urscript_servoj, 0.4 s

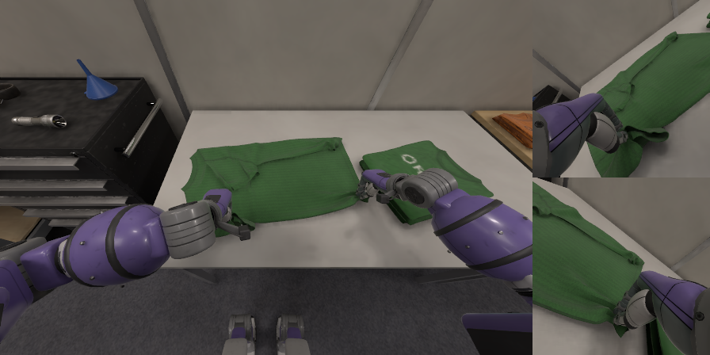R joints 18 55 -14 110 39 -54 23, 443 -319 841, -1 1 -100, 99 10 -1, 0, tips 15 39 125, 21 51 126, 4 51 125, -12 47 122. L joints 49 46 -68 142 8 -97 77, 336 106 897, -1 0 -100, -100 -3 1, 0, tips 18 -48 121, 17 -59 126, 4 -51 123, -13 -51 122. Torso joints 478. Base. Head 0 54. Camera 136 0 1358, 59 0 -81, 0 -100 0
servoj([0.3187, 0.9570, -0.2464, 1.9189, 0.6770, -0.9487, 0.3952]) # right
rq_move(255) # right
set_thumb([0.015, 0.039, 0.125]) # right
set_index([0.021, 0.051, 0.126]) # right
set_middle([0.004, 0.051, 0.125]) # right
set_ring([-0.012, 0.047, 0.122]) # right
servoj([0.8556, 0.7961, -1.1792, 2.4766, 0.1454, -1.7002, 1.3399]) # left
rq_move(255) # left
set_thumb([0.018, -0.048, 0.121]) # left
set_index([0.017, -0.059, 0.126]) # left
set_middle([0.004, -0.051, 0.123]) # left
set_ring([-0.013, -0.051, 0.122]) # left
set_torso([0.478])
set_base([0.000, 0.000, 0.0000])
set_head([0.0011, 0.9426])

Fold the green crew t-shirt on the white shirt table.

servoj([0.4563, 0.9355, -0.2955, 1.8668, 0.7338, -1.0458, 0.3571]) # right
set_thumb([0.020, 0.076, 0.106]) # right
set_index([0.019, 0.028, 0.115]) # right
set_middle([0.005, 0.042, 0.120]) # right
servoj([0.9944, 0.7713, -1.0525, 2.4086, 0.3778, -1.7273, 1.2601]) # left
set_thumb([0.019, -0.069, 0.109]) # left
set_index([0.020, -0.037, 0.116]) # left
set_middle([0.005, -0.047, 0.121]) # left
set_ring([-0.013, -0.052, 0.122]) # left
